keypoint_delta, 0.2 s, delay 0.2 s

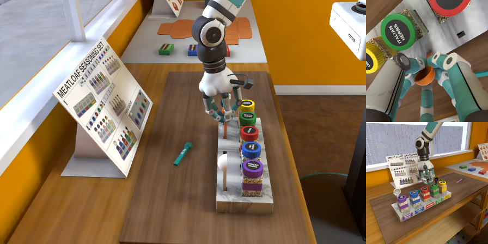R 95 539 885, 18 98 -2, -98 18 8, 5, tips 0 -11 146, 12 -4 146, 6 8 146, -6 8 146, -11 -4 146. Base. Camera 660, -2 53 85, 100 4 0

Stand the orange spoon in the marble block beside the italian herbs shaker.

R499516501496502500505500499t500511494i483503489m491488491r510485488l518505488 B500500500
